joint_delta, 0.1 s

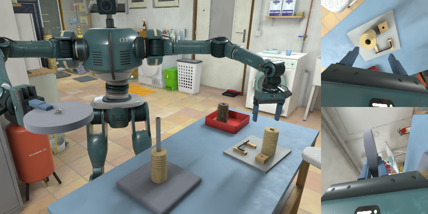R joints 102 39 -126 75 -117 -32 -50, 679 -134 357, 63 78 0, 0 0 -100, 18. L joints 97 72 -112 54 -79 79 -24, 431 640 179, -1 0 -100, -6 -100 0, 85. Torso joints 460. Base. Camera 1275 79 587, -92 12 -36, 14 99 -1

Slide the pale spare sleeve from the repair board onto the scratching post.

R500501502501501499498482 L491476489475518488376500 B500500500
